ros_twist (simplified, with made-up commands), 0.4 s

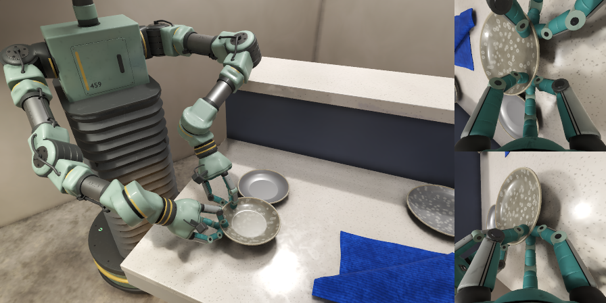R 680 76 54, 18 75 -63, -14 -62 -77, 0, tips 0 -11 146, 5 4 146, -5 3 146. L 624 140 53, 55 9 -83, -27 -92 -28, 0, tips 0 5 145, 10 -5 146, -6 -3 146. Camera 1131 -164 653, -70 42 -58, 53 85 -3

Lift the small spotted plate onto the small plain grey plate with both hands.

right_twist: {linear: {x: 0.002, y: 0.001, z: 0.006}, angular: {x: 0.01, y: -0.01, z: 0.00}}
right_gripper: {position: 0.031}
right_thumb: {thumb_x: 0.000, thumb_y: 0.000, thumb_z: 0.000}
right_index: {index_x: 0.000, index_y: 0.000, index_z: 0.000}
right_middle: {middle_x: 0.000, middle_y: 0.000, middle_z: 0.000}
left_twist: {linear: {x: 0.001, y: 0.002, z: 0.005}, angular: {x: 0.00, y: 0.00, z: 0.00}}
left_gripper: {position: 0.029}
left_thumb: {thumb_x: 0.000, thumb_y: 0.000, thumb_z: 0.000}
left_index: {index_x: 0.000, index_y: 0.000, index_z: 0.000}
left_middle: {middle_x: 0.000, middle_y: 0.000, middle_z: 0.000}
